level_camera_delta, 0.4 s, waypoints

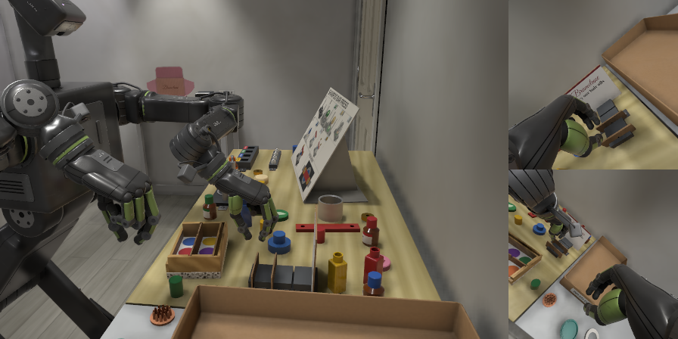R -196 282 531, 0 100 0, 100 0 -2, 12, tips 15 33 125, 23 60 125, 6 60 126, -10 40 66, -21 39 60. L -10 385 709, 10 99 0, -98 10 15, 14, tips 15 -32 124, 23 -61 125, 6 -61 125, -10 -40 66, -21 -39 60. Base. Camera 1306, -1 33 94, 100 3 0

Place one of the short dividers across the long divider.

R500500500t500499500i500501500m500500500r500500499l500500499 L498530483500498499499t500500500i500500500m500500500r500500500l500500500 B500500500
